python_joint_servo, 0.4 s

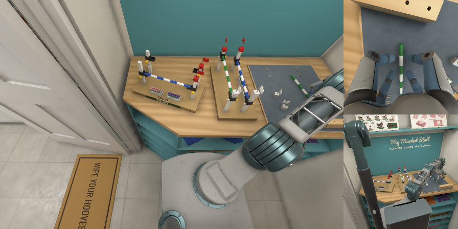R joints 62 -4 61 38 0 80 -111, 423 -606 55, 1 -2 -100, 60 80 -1, 48, tips 0 -34 158, 33 0 157, 0 34 157, -34 0 158. Torso joints 578. Base. Camera 7 159 673, 50 -3 -87, -5 -100 0
arm.servo_j([1.088, -0.073, 1.064, 0.662, -0.006, 1.394, -1.936])
arm.gripper.move(0.048)
arm.move_thumb(0.000, -0.034, 0.158)
arm.move_index(0.033, 0.000, 0.157)
arm.move_middle(0.000, 0.034, 0.157)
arm.move_ring(-0.034, 0.000, 0.158)
torso.move(0.578)
base.move(0.000, 0.000, 0.000)

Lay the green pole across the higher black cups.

arm.servo_j([1.083, -0.064, 1.094, 0.637, -0.029, 1.395, -1.918])
arm.gripper.move(0.042)
arm.move_thumb(0.000, -0.028, 0.158)
arm.move_index(0.023, 0.000, 0.157)
arm.move_middle(0.000, 0.029, 0.157)
arm.move_ring(-0.028, 0.000, 0.158)
